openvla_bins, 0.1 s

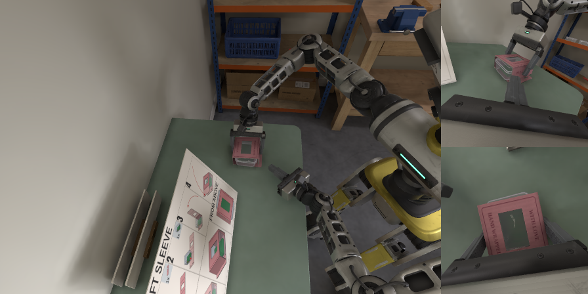R 106 11 1007, 0 85 53, -99 -8 14, 106. L 191 79 915, -62 -49 61, 77 -54 34, 0. Base. Camera 1658, -7 -60 -80

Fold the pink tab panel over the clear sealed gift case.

128 129 129 128 128 128 243 128 128 128 128 128 128 0 128 128 128
